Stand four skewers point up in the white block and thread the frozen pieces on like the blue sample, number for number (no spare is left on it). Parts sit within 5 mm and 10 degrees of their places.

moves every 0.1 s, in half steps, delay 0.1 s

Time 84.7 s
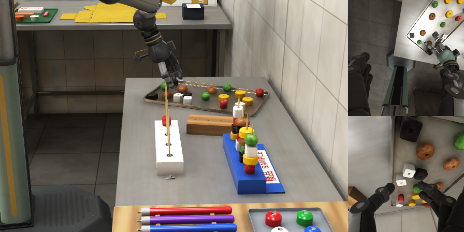C523 R501671727540592497517496598043t500469645i523606626m500529647r477533646e458579660 L492590782500600500519500402126t500576645i523426647m500426647r477426647e448502842

R499498506495538505500e545508557
R499498504495536503500e545496555
R501502504498524502500
R501506504498514502500e521494525
R500504502
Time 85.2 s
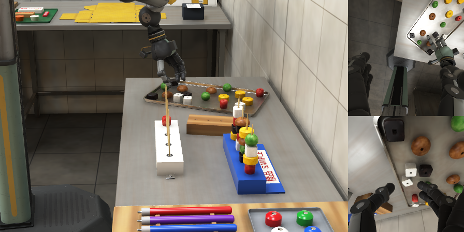C523 R502671727533593483546500589043t500469645i523606626m500529647r477533646e467580672 L492590782500600500519500402126t500576645i523426647m500426647r477426647e448502842

hold
hold
hold
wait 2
R505494505501502494500
R511492508500502488500e509490507
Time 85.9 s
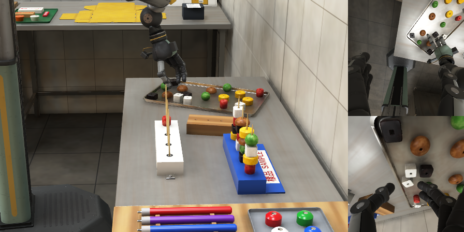C523 R502672727532593481548501587043t500469645i523606626m500529647r477533646e469579674 L492590782500600500519500402126t500576645i523426647m500426647r477426647e448502842

R509494507501504478500e511486510
R505496507500504470500
R501504506502504474500
R501510504500502484500
R502508502
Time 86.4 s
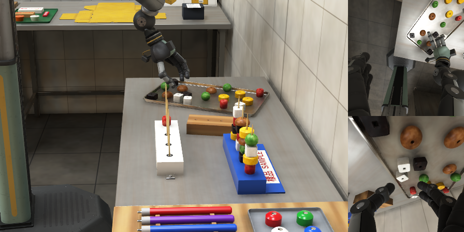C523 R505672729549585481550490586043t500469645i523606626m500529647r477533646e470579675 L492590782500600500519500402126t500576645i523426647m500426647r477426647e448502842

R500500502500500498500
R498498502
hold
R498502502
R498524502
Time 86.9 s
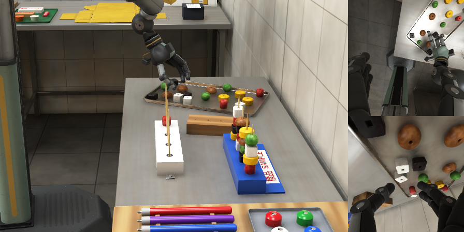C523 R505673729551584481550489586043t500469645i523606626m500529647r477533646e469580676 L492590782500600500519500402126t500576645i523426647m500426647r477426647e448502842

R498546502
R496550501
R498538502
R498522502
R496506501500500500500
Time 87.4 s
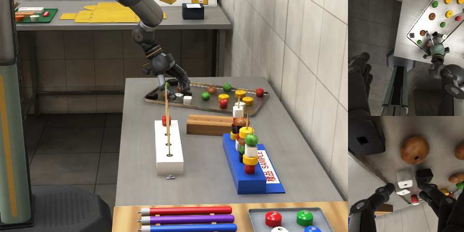C523 R506683729552583481550489586042t500469645i523606626m500529646r477533646e468584676 L492590782500600500519500402126t500576645i523426647m500426647r477426647e448502842

hold
R498502500
hold
Rt500506500
Rm500498500
Rt500506500m500499500
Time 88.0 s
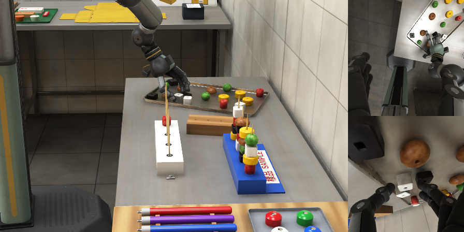C523 R505684729552583481550488586041t500471645i523606626m500529646r477533646e468584676 L492590782500600500519500402126t500576645i523426647m500426647r477426647e448502842

Rt500507500
Rt500505500m500499501
hold
hold
Rm500499500
hold
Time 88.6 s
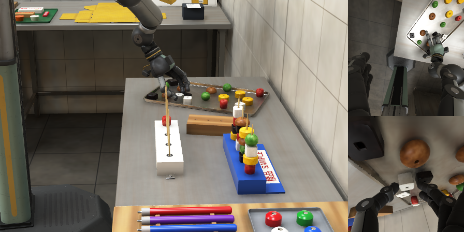C523 R505684729552583481550488586033t500478645i523606626m500529646r477533646e468584676 L492590782500600500519500402126t500576645i523426647m500426647r477426647e448502842

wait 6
R498498500
hold
hold
Rt500502500m500497501
hold
hold
hold
hold
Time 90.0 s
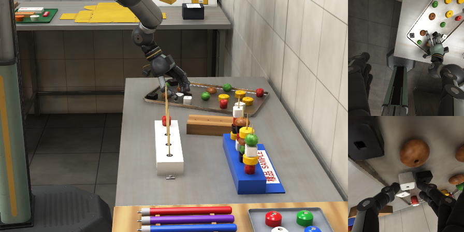C523 R505684729552583481550488586030t500480645i523606626m500528647r477533646e468584676 L492590782500600500519500402126t500576645i523426647m500426647r477426647e448502842

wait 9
Rt500494500m500501501
Rm500502501
Rt500494500m500504501
Rt500493500m500505501
R498500500t500493500m500505500
Rt500493500
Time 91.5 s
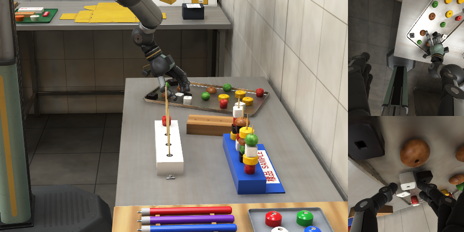C523 R505684729552583481550488586039t500473645i523606626m500530647r477533646e468584676 L492590782500600500519500402126t500576645i523426647m500426647r477426647e448502842

hold
Rm500500499
Rm500498500
Rm500495500
Rm500497501
hold
R496496499m500497501e505496507
